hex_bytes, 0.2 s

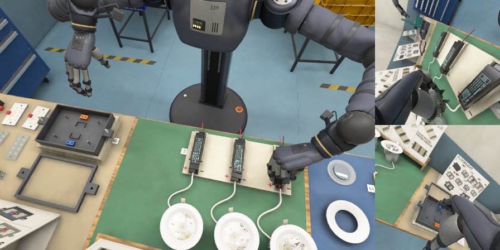R -296 492 458, 0 100 0, -34 0 -94, 96, tips 15 -12 123, 21 106 124, 4 106 125, -13 107 122, -28 104 102. L 232 609 178, -10 87 -47, 98 0 -21, 14, tips 16 -26 124, 15 -66 125, 7 -45 62, -10 -43 56, -22 -41 51. Camera 698, -4 86 50, 100 4 0

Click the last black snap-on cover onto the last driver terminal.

8008008008008008000008008008008008008008008008008008008008008008008608EC88D7FA7F77E5FEE800800800800800800800800800800800800800800800
